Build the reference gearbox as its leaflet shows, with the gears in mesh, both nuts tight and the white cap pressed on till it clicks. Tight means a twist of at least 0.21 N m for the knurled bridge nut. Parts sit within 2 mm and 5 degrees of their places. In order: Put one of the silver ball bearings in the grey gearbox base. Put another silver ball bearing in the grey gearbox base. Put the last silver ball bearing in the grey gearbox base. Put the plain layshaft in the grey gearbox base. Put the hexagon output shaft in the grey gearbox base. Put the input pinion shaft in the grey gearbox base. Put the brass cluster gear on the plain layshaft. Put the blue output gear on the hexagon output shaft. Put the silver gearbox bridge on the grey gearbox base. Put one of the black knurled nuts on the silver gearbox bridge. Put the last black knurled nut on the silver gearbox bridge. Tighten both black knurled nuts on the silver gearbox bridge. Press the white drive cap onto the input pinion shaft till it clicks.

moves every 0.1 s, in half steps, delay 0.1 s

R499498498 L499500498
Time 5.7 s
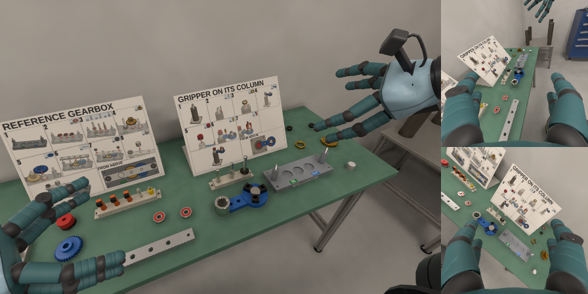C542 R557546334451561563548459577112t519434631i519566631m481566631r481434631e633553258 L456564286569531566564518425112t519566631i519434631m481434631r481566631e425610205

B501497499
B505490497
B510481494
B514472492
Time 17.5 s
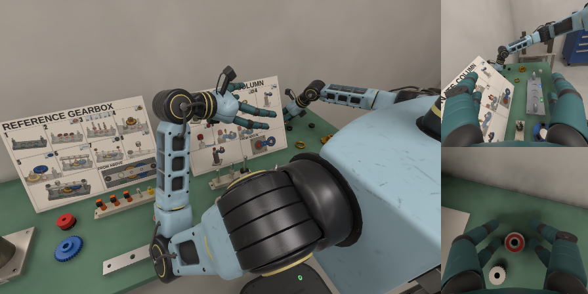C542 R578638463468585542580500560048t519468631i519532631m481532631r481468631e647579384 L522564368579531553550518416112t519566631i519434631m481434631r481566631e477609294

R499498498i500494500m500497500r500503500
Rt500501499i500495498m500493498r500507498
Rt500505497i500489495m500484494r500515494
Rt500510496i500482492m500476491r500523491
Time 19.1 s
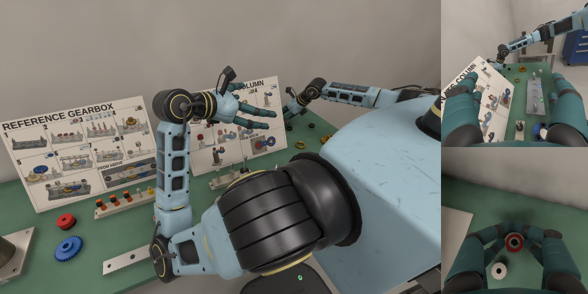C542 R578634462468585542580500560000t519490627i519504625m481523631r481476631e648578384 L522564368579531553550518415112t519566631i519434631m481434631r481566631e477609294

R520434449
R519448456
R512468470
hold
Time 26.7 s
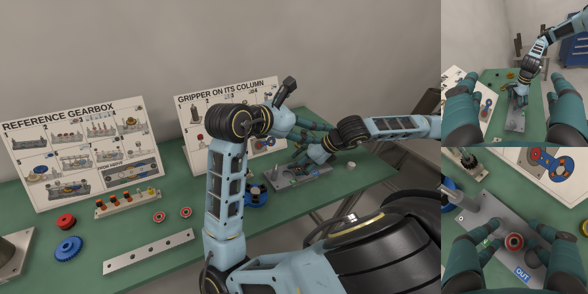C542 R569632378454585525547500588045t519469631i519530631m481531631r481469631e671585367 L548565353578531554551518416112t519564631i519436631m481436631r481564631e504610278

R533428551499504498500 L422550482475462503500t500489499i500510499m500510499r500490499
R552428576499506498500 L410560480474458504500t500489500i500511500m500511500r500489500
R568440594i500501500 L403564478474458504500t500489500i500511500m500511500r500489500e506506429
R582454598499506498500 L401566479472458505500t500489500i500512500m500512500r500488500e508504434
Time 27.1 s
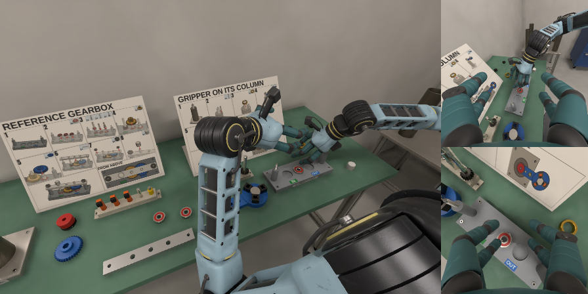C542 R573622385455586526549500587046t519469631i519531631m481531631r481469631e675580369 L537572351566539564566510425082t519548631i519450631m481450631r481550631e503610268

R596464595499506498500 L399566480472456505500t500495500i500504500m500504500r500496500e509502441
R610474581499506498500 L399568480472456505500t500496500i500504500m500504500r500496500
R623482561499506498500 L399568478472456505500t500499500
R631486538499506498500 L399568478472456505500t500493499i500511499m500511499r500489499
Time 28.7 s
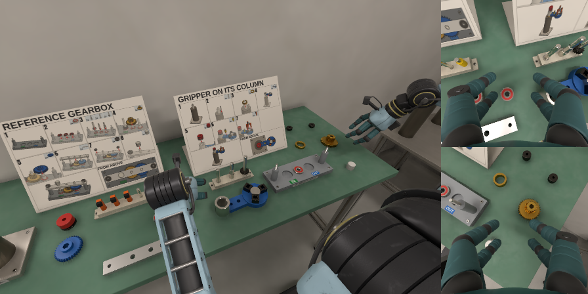C542 R627617402461588528558500582047t519468631i519531631m481531631r481469631e711557343 L474621340497583556599496512058t519537631i519463631m481463631r481537631e505608247

L490534497484476504500
hold
L499506498
hold
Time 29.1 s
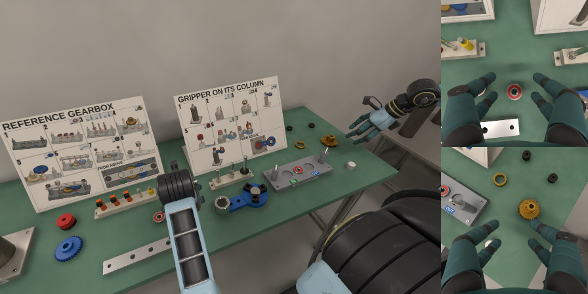C542 R627617402461588528558500582047t519468631i519531631m481531631r481469631e711557343 L471629340487588546596500528058t519537631i519463631m481463631r481537631e504609248

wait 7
L501498497
hold
hold
hold
L499512498t500498500i500503500m500503500r500497500
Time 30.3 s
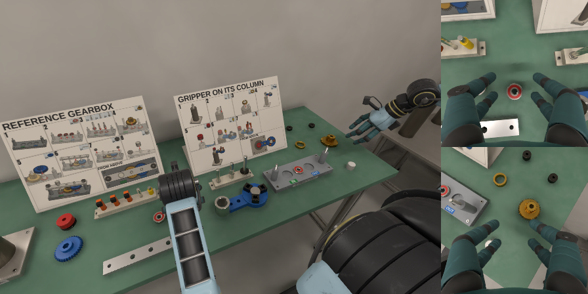C542 R627617402461588528558500582047t519468631i519531631m481531631r481469631e711557343 L471629340486588545596500529058t519537631i519463631m481463631r481537631e505609248

L498524501t500493500i500511499m500511499r500489499
L498534501502500499500t500497500i500504500m500504500r500496500
L501536502t500491499i500513498m500513498r500487498
L500534500t500500501i500499500m500499500r500501500
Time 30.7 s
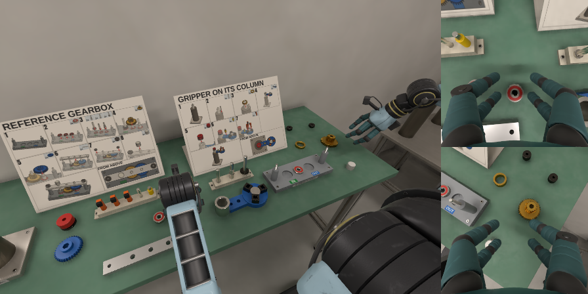C542 R627617402461588528558500582047t519468631i519531631m481531631r481469631e711557343 L470633340486588546596500529047t519532631i519469631m481469631r481531631e505609248

L502530499
L501520497t500503501i500495501m500495501r500505501
L501512497t500493500i500505501m500505501r500495501
L499506498t500487500i500511501m500511501r500489501
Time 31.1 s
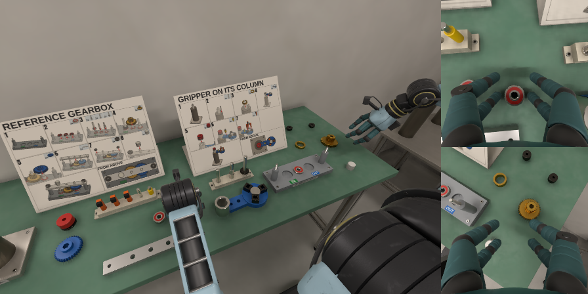C542 R627617402461588528558500582047t519468631i519531631m481531631r481469631e711557343 L471638340486588546596500529047t519532632i519469631m481469631r481531631e507610247

Lt500487499i500512500m500512500r500488500
Lt500488500i500512500m500512500r500488500
Lt500499499i500503499m500506498r500494498
Lt500496497i500508496m500514495r500487495
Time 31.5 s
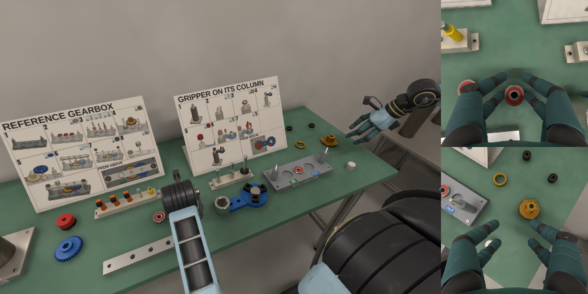C542 R627617401461588528558500582047t519468631i519531631m481531631r481469631e711557343 L470638340486588546596500529019t519517631i519482631m481475632r481524632e507610247

Lt500493495i500514493m500522491r500478491
Lt500490495i500516492m500524490r500476490
Lt500494497i500511495m500523491r500477491
Lt500498499i500505498m500523491
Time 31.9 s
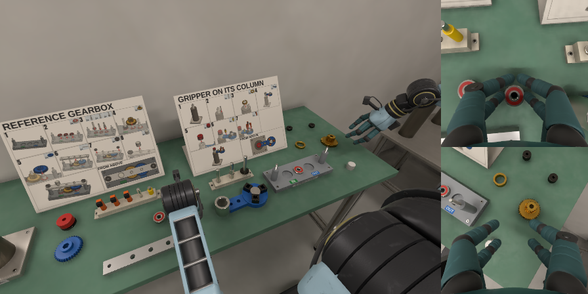C542 R627617402461588528558500582047t519468631i519531631m481531631r481469631e711557343 L470638340486588546596500529000t519509626i519495625m481476631r481523631e507610247

Li500501500
Lt500499500
hold
Lt500499500
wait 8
L502472499499502498500e493500509
L507444501499508498500e484494513
L528416510500518500500e473488519
L556404521500530500500e465484527
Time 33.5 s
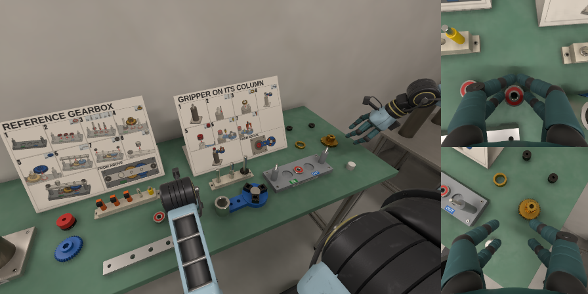C542 R627617402461588528558500582047t519468631i519531631m481531631r481469631e711557343 L471635340487588546596499528000t519509627i519495625m481476631r481523631e506610248

L586410532500538500500e467486535
L608422539500542500500e470490542
L623438543500544500500e477494550
L629450548502546499500e483496559
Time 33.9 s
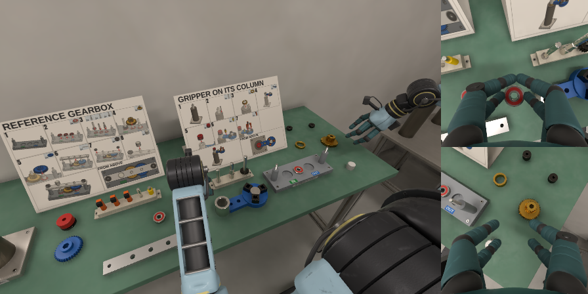C542 R627617402461588528558500582047t519468631i519531631m481531631r481469631e711557343 L482621345495588547600500510000t519509627i519495625m481476631r481523631e501607253

L633458548501546497500e488498567
L636464549501546497500e481490570
L639468550501546497500e478484575
L637472551502544499500e488486584
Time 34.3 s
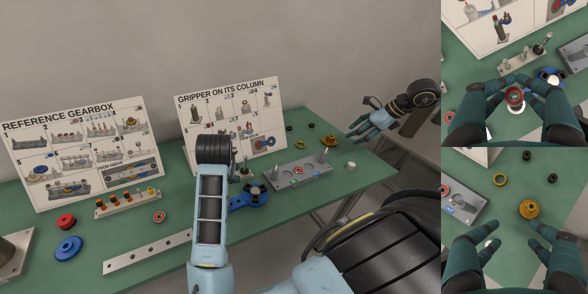C542 R627617402461588528558500582047t519468631i519531631m481531631r481469631e711557343 L504614353507588547599500485000t519509627i519495625m481476631r481523631e498607262

L639474550501544497500
L639476550501544497500e502484596
L639478550501546497500
L639484550502546499500
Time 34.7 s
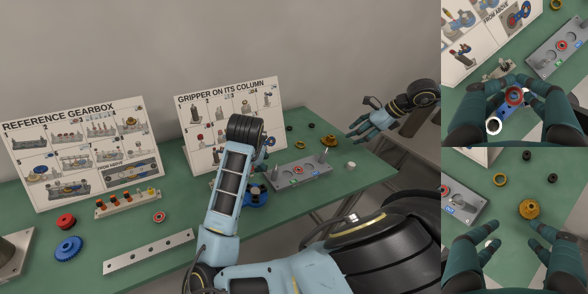C542 R627617402461588528558500582047t519468631i519531631m481531631r481469631e711557343 L526610361518588544592500462000t519509627i519495625m481476631r481523631e497604277

L639492550502546499500
L636504549502546499500e553498591
L626532545501544497500e555504568
L608562539501542497500e551512542
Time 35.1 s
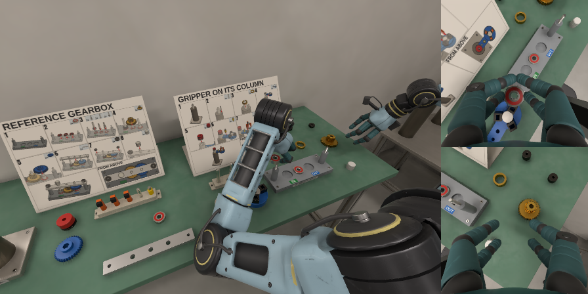C542 R627617402461588528558500582047t519468631i519531631m481531631r481469631e711557343 L548608369528588538580500440000t519509627i519495625m481476631r481523631e502602293

L572592525501532497500e535520506
L537610511e522526478
L513604501
L503586497
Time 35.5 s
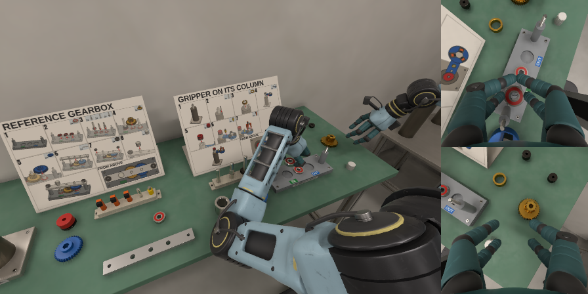C542 R627617402461588528558500582047t519468631i519531631m481531631r481469631e711556343 L562621374535588531567499426000t519509627i519495625m481476631r481523631e509605297

L503554497
L501528497
hold
hold
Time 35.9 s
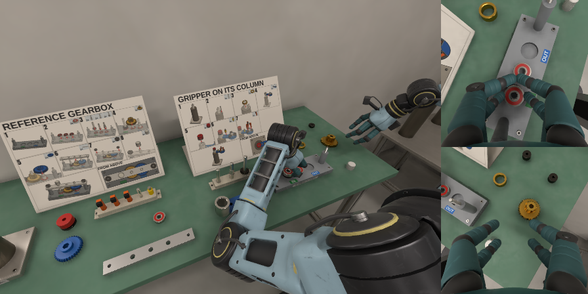C542 R627617402461588528558500582047t519468631i519531631m481531631r481469631e711556343 L563632374536588531566499425000t519509627i519495625m481476631r481523631e509607293

hold
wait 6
L497498497
hold
hold
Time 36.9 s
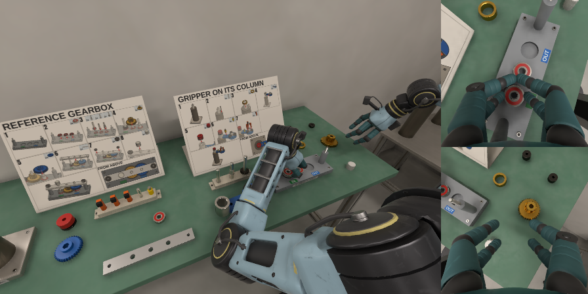C542 R627617402461588528558500582047t519468631i519531631m481531631r481469631e711556343 L563632374536588531566499425000t519509627i519495625m481476631r481523631e509608292

hold
L499498498
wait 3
L499500498
L500504500
hold
hold
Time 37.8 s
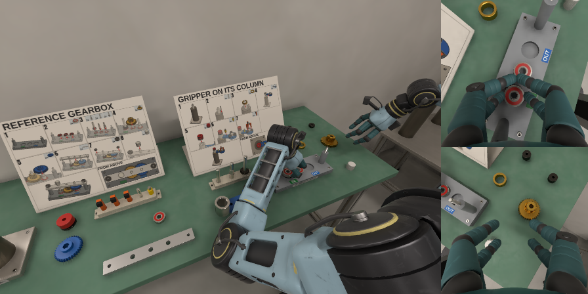C542 R627617402461588528558500582047t519468631i519531631m481531631r481469631e711556343 L563633375536588531566499425000t519509627i519495625m481476631r481523631e509608292

hold
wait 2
L499500496t500504501i500496501m500517494r500483494
Lt500513503i500485504m500505498r500496498
Lt500520504i500476506m500495500r500506500
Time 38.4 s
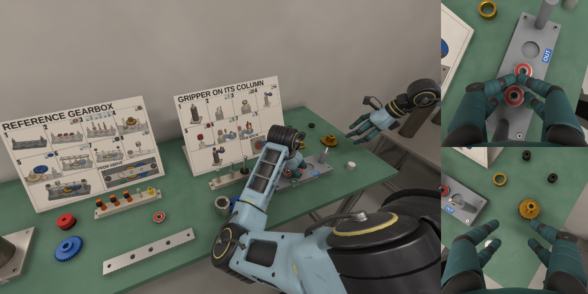C542 R627617402461588528558500582047t519468631i519531631m481531631r481469631e711556343 L563633375536588531566499425001t519511627i519494625m481476631r481523631e509608292

L499496498t500517503i500478505m500493500r500507500
L499492498t500510502m500493500r500507500
Lm500496500
Lr500502500
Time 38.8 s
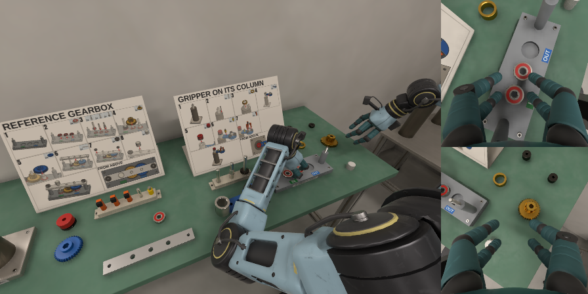C542 R627617402461588528558500582047t519468631i519531631m481531631r481469631e711556343 L563632375536588531566499425042t519530631i519472631m481470631r481530631e509608292

hold
hold
L499474498
L499448496500498500500t500506500i500493500m500494500r500505500
L486416493500492500500t500507500r500506500e493486520
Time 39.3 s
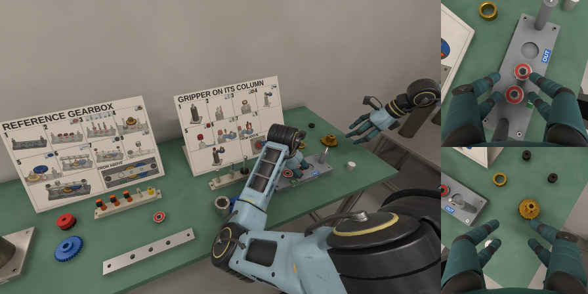C542 R627617402461588528558500582047t519468631i519531631m481531631r481469631e711556343 L563631375536588531566499425044t519530631i519470631m481469631r481531631e509607293

L466400486500484500500e487482516
L434410475500476500500e471484492
L403434463500472500500e456486466
L383462454500468500500e448490439
